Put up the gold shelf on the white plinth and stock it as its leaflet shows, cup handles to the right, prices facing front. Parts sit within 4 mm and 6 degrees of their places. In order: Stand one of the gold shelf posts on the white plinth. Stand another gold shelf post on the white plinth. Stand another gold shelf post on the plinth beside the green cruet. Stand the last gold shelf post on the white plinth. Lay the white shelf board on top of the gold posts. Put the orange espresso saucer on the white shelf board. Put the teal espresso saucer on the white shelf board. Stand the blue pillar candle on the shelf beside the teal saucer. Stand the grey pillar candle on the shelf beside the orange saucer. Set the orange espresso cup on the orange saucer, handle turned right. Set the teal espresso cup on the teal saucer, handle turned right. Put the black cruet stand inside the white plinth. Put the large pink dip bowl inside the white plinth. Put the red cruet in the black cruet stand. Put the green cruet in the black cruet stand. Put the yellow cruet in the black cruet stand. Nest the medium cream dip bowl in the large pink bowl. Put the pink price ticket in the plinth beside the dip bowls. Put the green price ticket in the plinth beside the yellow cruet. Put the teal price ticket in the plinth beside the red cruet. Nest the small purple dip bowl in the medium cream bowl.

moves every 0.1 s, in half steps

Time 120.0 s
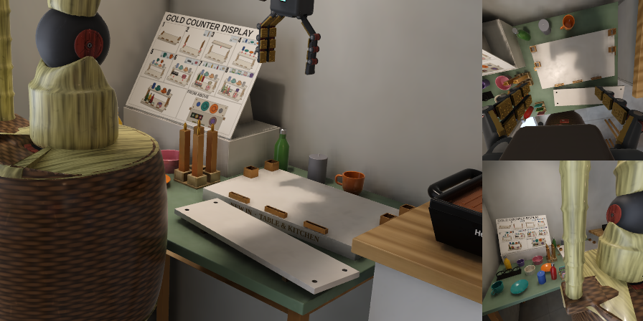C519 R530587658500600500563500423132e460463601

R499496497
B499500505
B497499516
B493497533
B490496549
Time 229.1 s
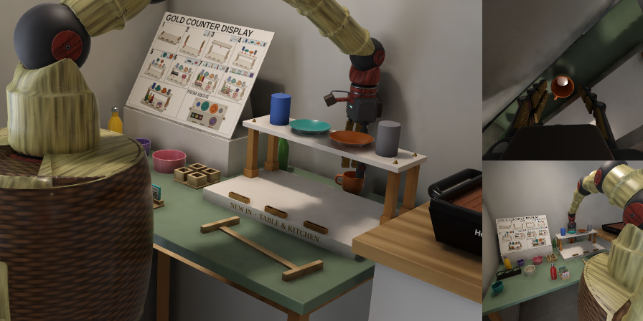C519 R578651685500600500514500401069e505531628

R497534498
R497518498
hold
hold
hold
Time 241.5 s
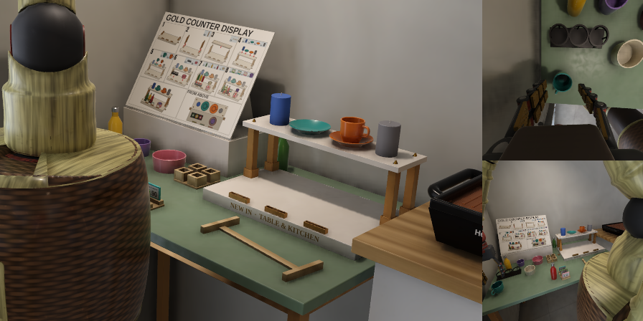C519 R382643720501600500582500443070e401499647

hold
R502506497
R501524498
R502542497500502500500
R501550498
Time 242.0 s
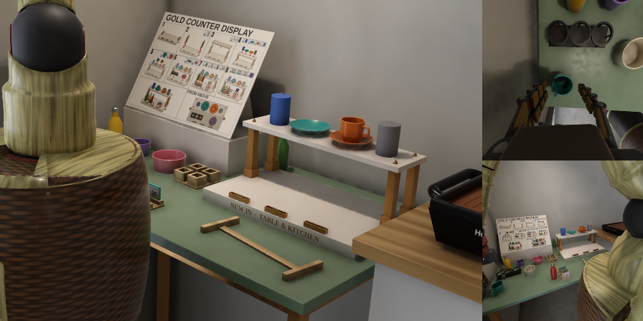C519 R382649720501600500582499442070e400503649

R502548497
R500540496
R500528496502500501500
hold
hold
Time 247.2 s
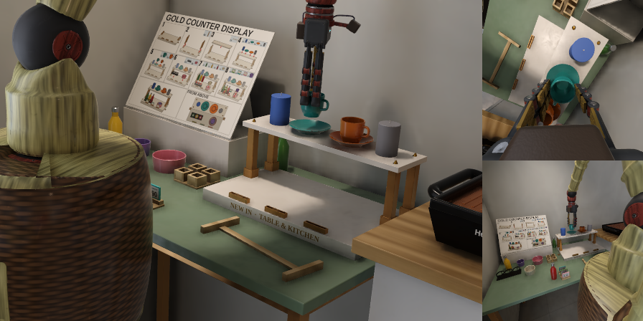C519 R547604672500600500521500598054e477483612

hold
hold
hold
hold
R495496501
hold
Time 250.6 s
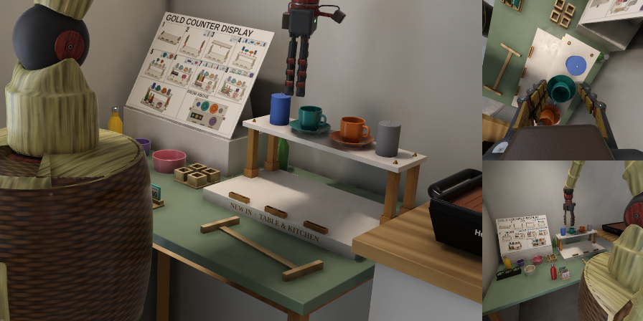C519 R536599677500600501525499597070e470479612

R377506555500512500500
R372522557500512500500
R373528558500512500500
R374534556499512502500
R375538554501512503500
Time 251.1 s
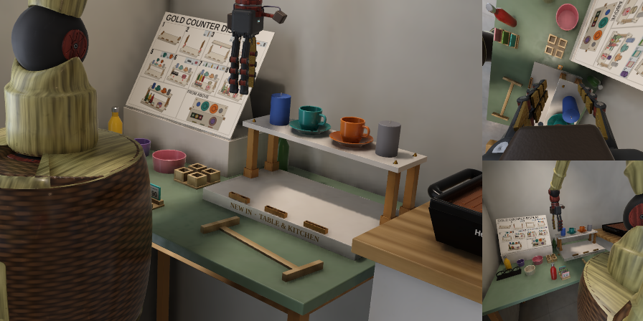C519 R504605692501600500535500594070e456477618

R378542554501512503500
R380540555502512501500
R378542554502512501500
R378540554502512501500
R380540555502512501500
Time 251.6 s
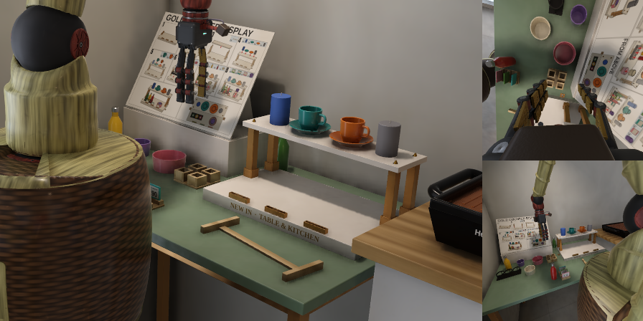C519 R472616706501600500545499589070e444481628

R380542555502512501500
R380542555501512503500
R380542555501512503500
R380540555502512501500
R380540555502512501500
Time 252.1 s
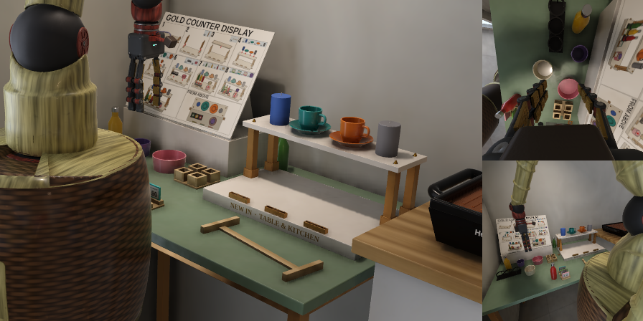C519 R441627720501600499554500584070e431489641

R384542555503512502500
R392548550503512502500
R408554541502510501500
R430556533502508501500
R461550519
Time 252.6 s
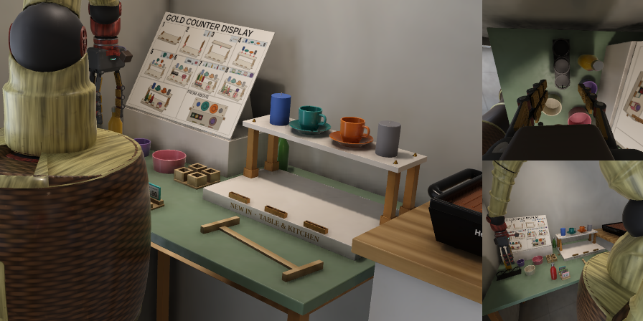C519 R415640732502600499562499578070e418502652

R484538507
R500520500
hold
hold
hold
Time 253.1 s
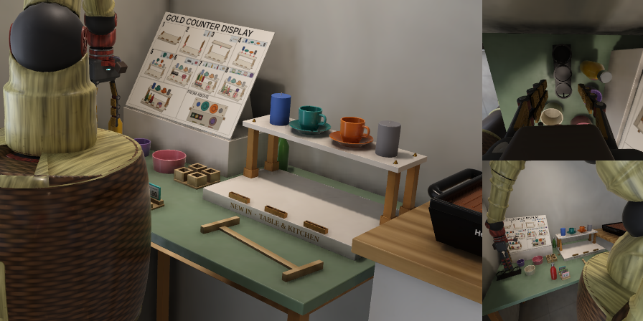C519 R413646733501600500563499578070e417506655

hold
hold
R502496497
R505496496
hold
hold
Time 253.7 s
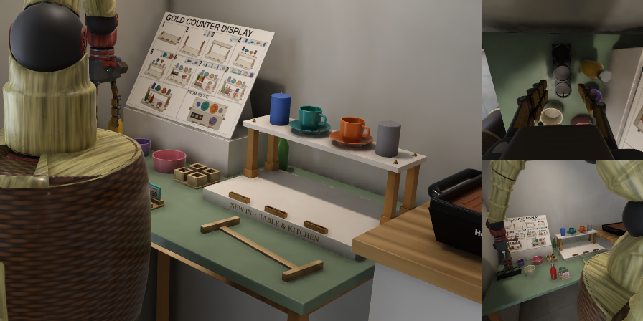C519 R413646733501600500563499578070e417506655

hold
R500518496500500500486
R500540496499500502500
R501554494
R503550499
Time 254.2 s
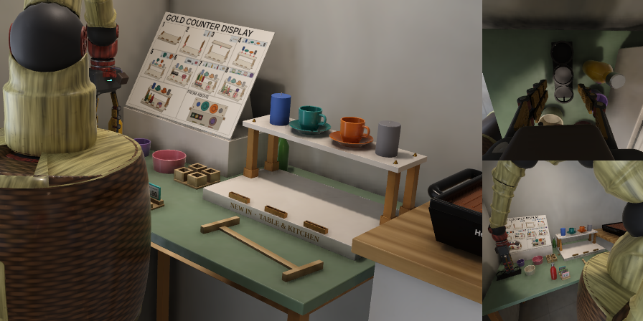C519 R413655733500600499563500578067e417511657

R501544498
R500536496
R500518496
hold
hold
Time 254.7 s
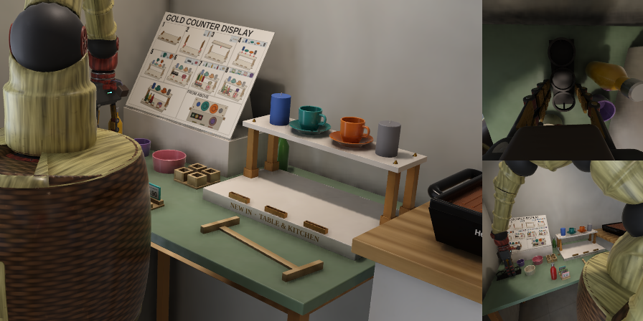C519 R413661733500600500563500578056e417516660

R501496498
R501496498500500500481
hold
hold
hold
hold
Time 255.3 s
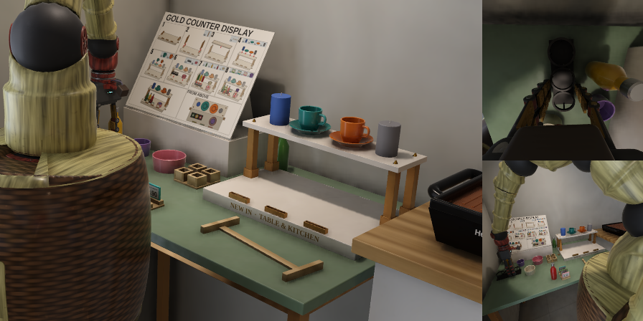C519 R414661733500600500563500578052e417516660

hold
hold
hold
hold
hold
R501476498
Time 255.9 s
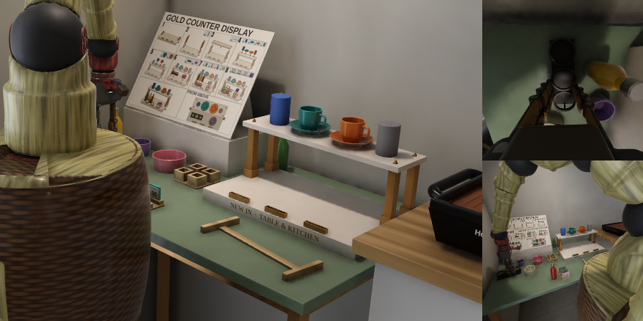C519 R414661733500600500563500578042e417516660

R503454495
R518432485
R538428467
R564432450
R587442435500502500500
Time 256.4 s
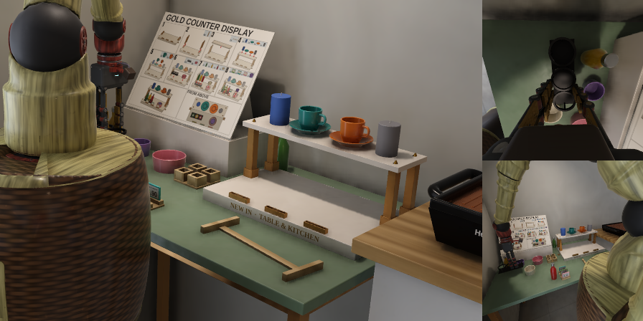C519 R421647728500600500563499578042e421504652

R600458424
R605468420500502500500
R606478418498502499500
R608484419498502499500
R607490417498502499500
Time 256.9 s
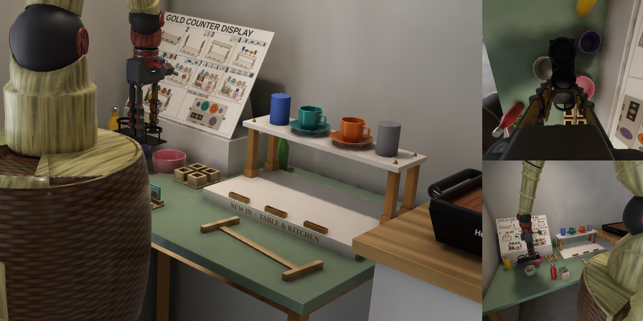C519 R447640708500600501564500577042e435492640

R609492418
R610494416498502499500
R610494416
R609496418
R609494418499502497500
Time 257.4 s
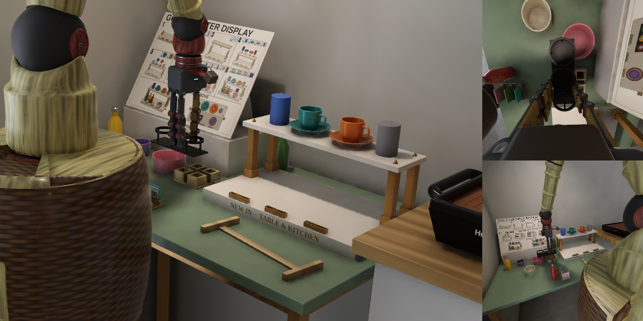C519 R472640690500600500565500576042e450487629

R609496418
R609494418501502498500
R610496416500502500500
R610496416
R605502420498502499500
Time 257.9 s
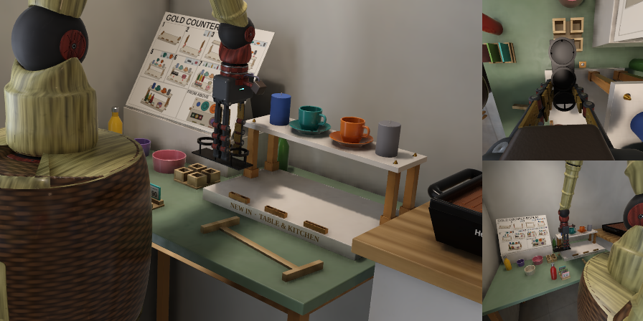C519 R503639667499600501566500575042e464486618

R596508427
R579520440
R560528457499502497500
R533534475
R511530490
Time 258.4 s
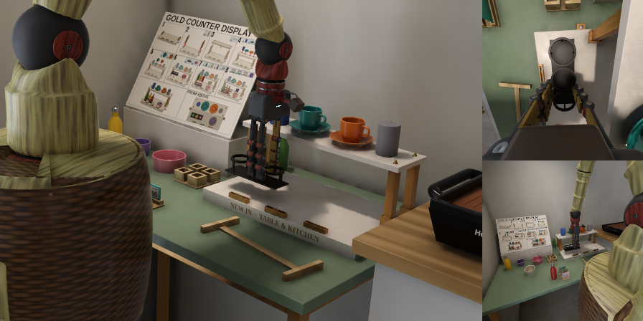C519 R521645654500600500567500574042e476490613

R501516498
R498504499
hold
R498496499
hold
hold
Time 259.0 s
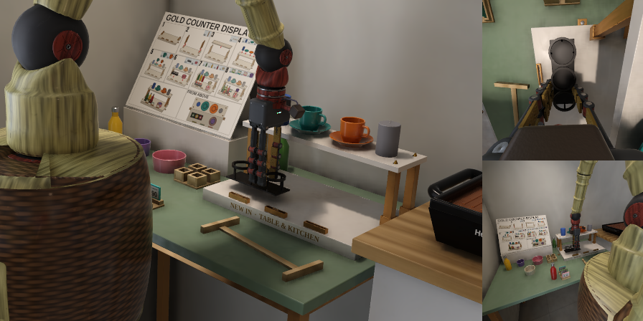C519 R522648654500600500567500574042e477492614

R496496500
R495496501
hold
hold
hold
R498510499
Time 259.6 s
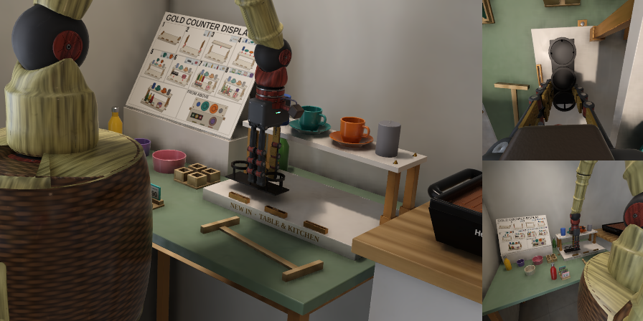C519 R521648654500600500567500574042e477492614

R499524497
R499530497
R498522499
R497510498
hold
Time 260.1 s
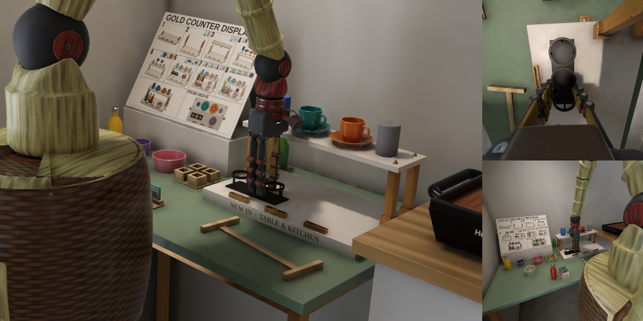C519 R522654654500600500567500574042e479496616

hold
R498500499500500500514
hold
hold
hold
hold
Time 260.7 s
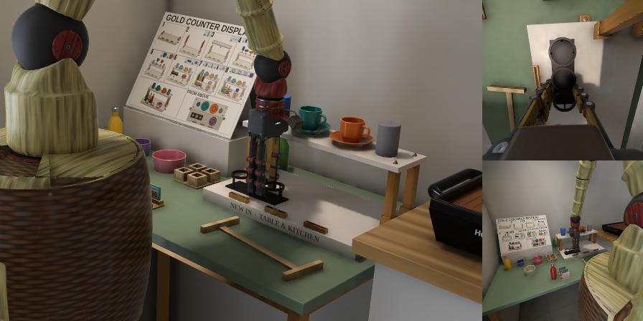C519 R522654654500600500567500574046e480497616

hold
hold
hold
hold
hold
R498476499500500500524
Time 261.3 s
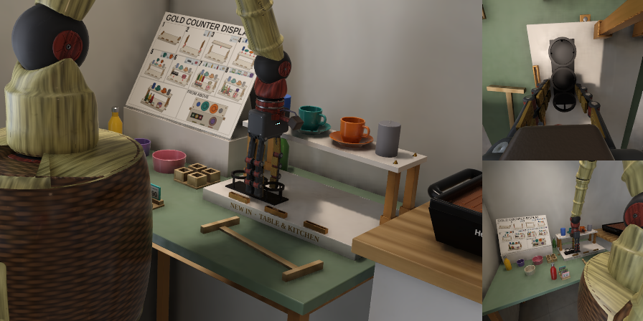C519 R522654654500600500567500574056e480496616

R498456499
R497450498
R489460491
R479458492500504500500
R466452499500512500500
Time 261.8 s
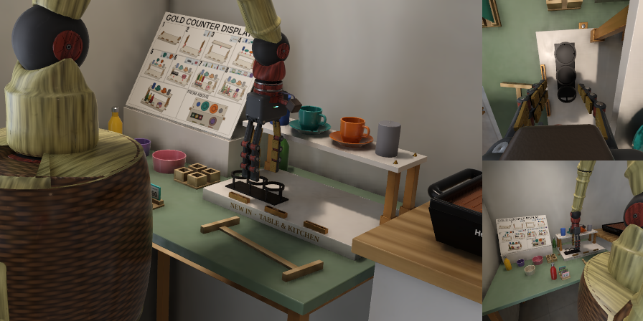C519 R519643653500600501569499573073e475489612

R447452520500526500500
R431460543500540500500
R419472571500556500500
R411484589500566500500
R408494601499570502500
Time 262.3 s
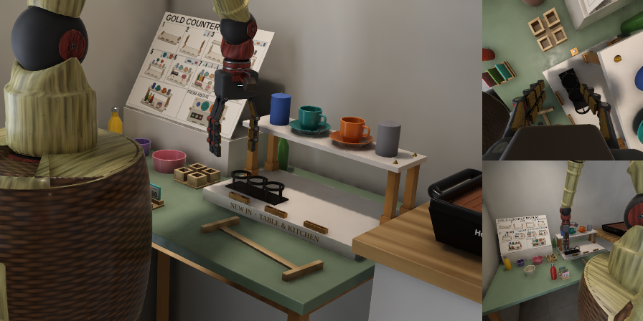C519 R500636668501600500593499536080e462483616

R409500604501570503500
R409502607502572501500
R410502605502572501500
R412502606502572501500
R414504607503572502500
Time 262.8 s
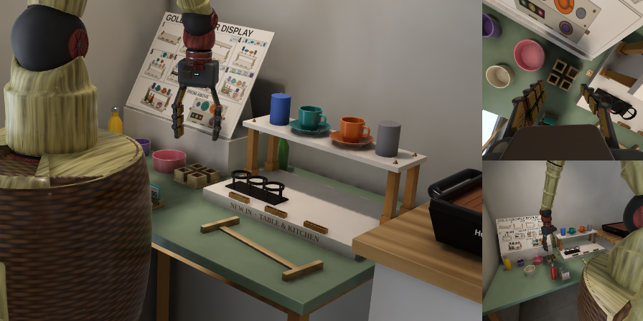C519 R479637693501600499598498480080e451488631

R415508601503568502500
R424514590502560501500
R441524572502548501500
R458534552502536501500
R477536528503522502500
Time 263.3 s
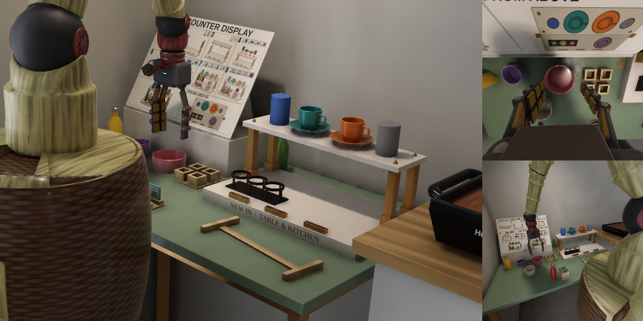C519 R461643715501600499576498434080e442497644

R491532511
R500520500
hold
hold
R500496496500500500500
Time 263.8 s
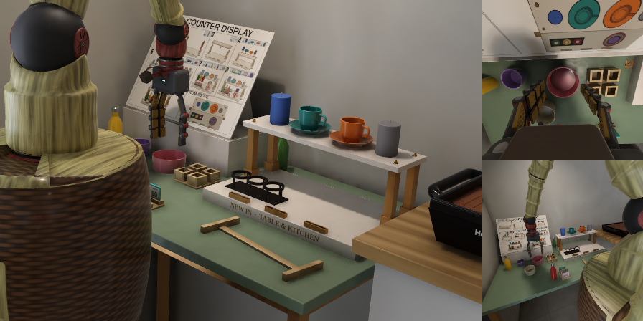C519 R460647716501600500574500433080e442500646

hold
R501498498
R501498498500500500524
R501506498
R502514497
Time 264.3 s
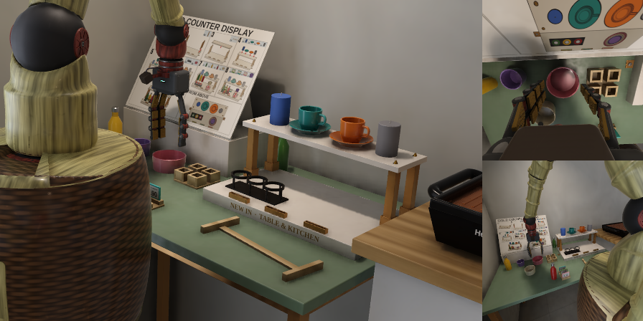C519 R460648716501600500574499433080e442501647

R500522496
R500526496
R499526497
R501526498
R501524498
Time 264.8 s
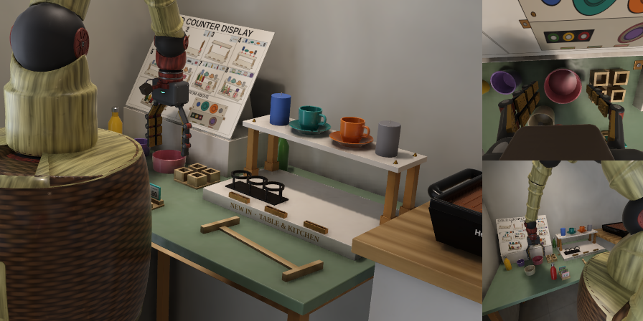C519 R460656716501600500574499433104e443505649

R502522497
R502520497
R500518496
R499516497
R500510500502500501500
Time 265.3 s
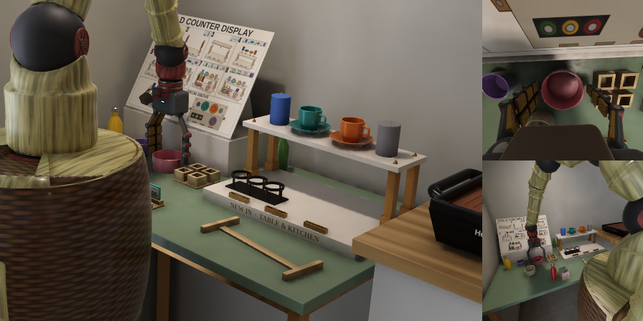C519 R460661716501600500574499433104e444510652

R501504498
hold
hold
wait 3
R502496497
hold
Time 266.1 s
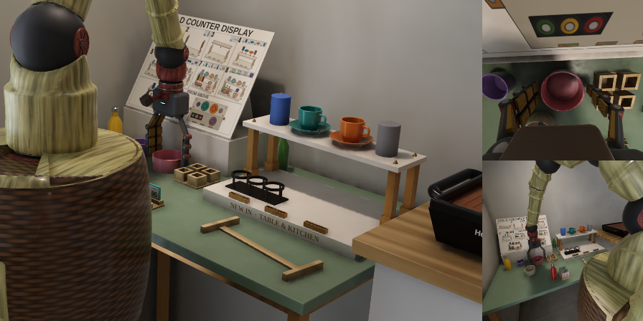C519 R460662716500600500574500433104e444510652

hold
R502498497
hold
R502496497500500500480
hold
R499496497
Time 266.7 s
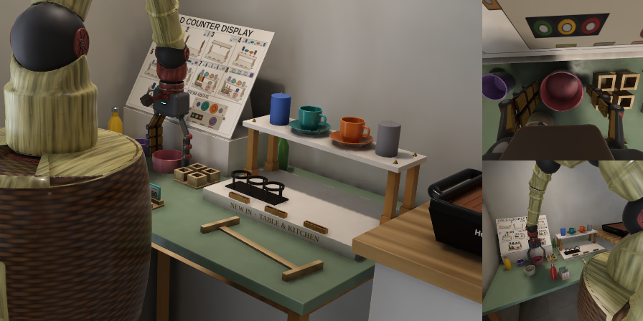C519 R461662715500600500574500433104e444510652

hold
hold
R501496498
hold
hold
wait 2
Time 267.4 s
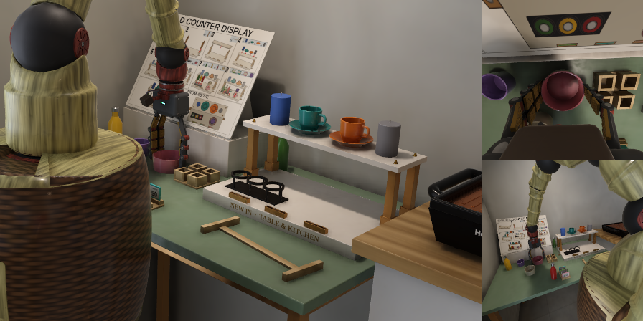C519 R460662716500600500574500433086e444510652

R502476497
R504454493
R516428484
R531420467
R555422446
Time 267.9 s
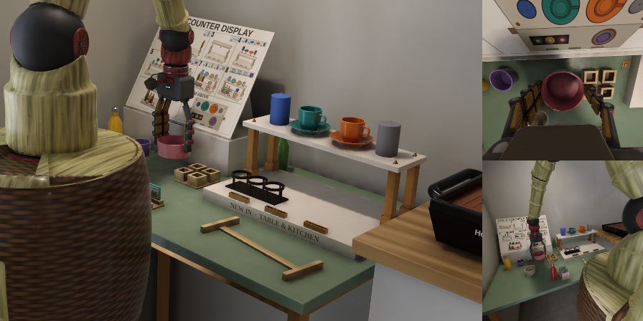C519 R465648711500600501574500433086e445501646

R574434425
R589450411
R596462408
R598476404
R597484402
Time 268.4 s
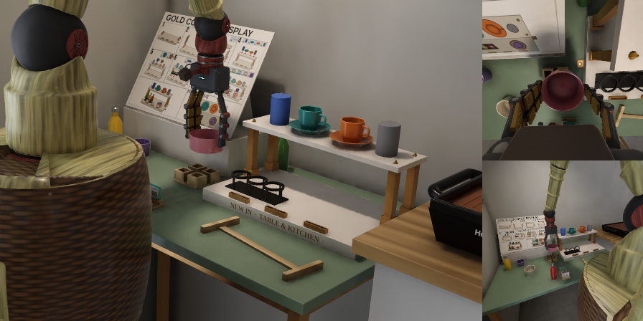C519 R488639689500600501574501433086e455489630

R597490402
R597492402
R599496403
R600500401
R600500401
